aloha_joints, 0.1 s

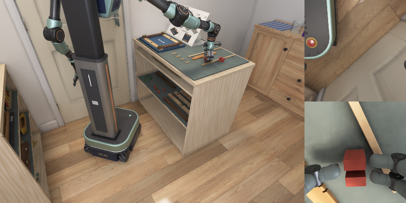R joints 12 56 38 59 -72 116, 336 -723 830, 0 0 -100, -93 -36 0, 34, tips 0 -26 129, 12 25 131, -12 25 131. L joints -32 4 66 0 -35 -89, 81 286 549, 0 6 -100, 3 100 6, 126, tips 0 75 145, 12 -74 147, -12 -74 147. Torso joints 797. Base. Camera -1069 -679 1480, 75 21 -62, 27 -96 0
[-0.556, 0.073, 1.157, 0.003, -0.606, -1.562, 1.00, 0.000, 0.075, 0.145, 0.012, -0.074, 0.147, -0.012, -0.074, 0.147, 0.204, 0.976, 0.672, 1.023, -1.262, 2.028, 0.27, 0.000, -0.026, 0.129, 0.012, 0.025, 0.131, -0.012, 0.025, 0.131, 0.797, 0.000, 0.000, 0.000]

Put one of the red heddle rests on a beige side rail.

[-0.555, 0.073, 1.157, 0.003, -0.606, -1.562, 1.00, 0.000, 0.075, 0.145, 0.012, -0.074, 0.147, -0.012, -0.074, 0.147, 0.195, 0.978, 0.682, 1.026, -1.262, 2.035, 0.25, 0.000, -0.023, 0.129, 0.012, 0.022, 0.131, -0.012, 0.022, 0.131, 0.797, 0.000, 0.000, 0.000]
